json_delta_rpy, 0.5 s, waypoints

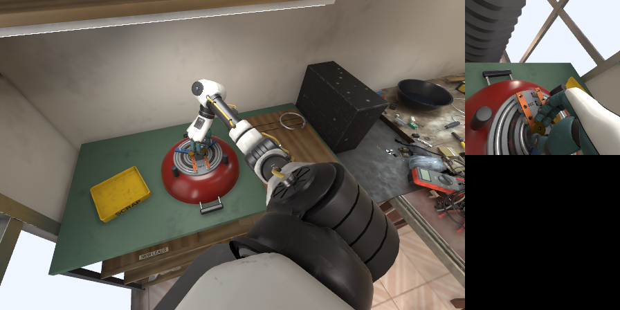R 448 -385 143, 0 0 -100, -5 100 0, 16, tips 15 31 124, 24 62 124, 6 63 125, -10 43 56, -22 41 51. Base. Head -51 51. Camera 40 -66 732, 40 -49 -78, -78 -63 0

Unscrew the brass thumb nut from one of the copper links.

{"arm": {"position": {"x": 0.2, "y": 0.4, "z": 1.6}, "rotation": {"roll": -0.3, "pitch": -0.2, "yaw": -10.2}, "grip": 0.03, "thumb": {"thumb_x": 0.0, "thumb_y": 2.0, "thumb_z": -0.5}, "index": {"index_x": 0.1, "index_y": 0.1, "index_z": 0.1}, "middle": {"middle_x": 0.0, "middle_y": -0.5, "middle_z": -0.5}, "ring": {"ring_x": -0.5, "ring_y": -0.4, "ring_z": -0.6}, "little": {"little_x": 0.5, "little_y": -0.5, "little_z": 0.4}}, "base": {"forward": -0.1, "left": 0.1, "turn_left": 0.0}}
